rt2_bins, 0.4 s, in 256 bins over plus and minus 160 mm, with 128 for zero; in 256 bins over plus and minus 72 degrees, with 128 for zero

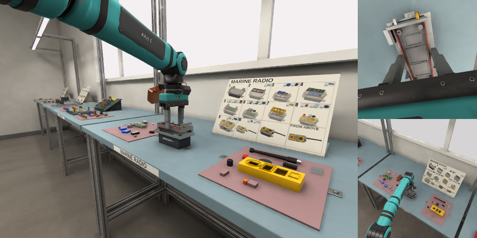R 670 232 78, 0 0 -100, -100 -6 0, 55. Camera 277 -254 216, 64 75 -18, 76 -65 -1

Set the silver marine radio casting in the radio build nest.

0 128 128 122 128 128 128 155
